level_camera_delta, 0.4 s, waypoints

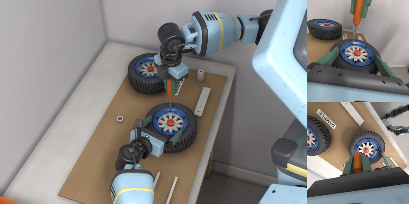R 24 885 873, -1 100 0, 64 0 -77, 22. L -3 980 786, 52 27 81, 84 0 -54, 110. Base. Camera 1078, -3 74 68, 100 4 0

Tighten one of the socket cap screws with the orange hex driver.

R499504499499606499478 L501505500498500500500 B500500500
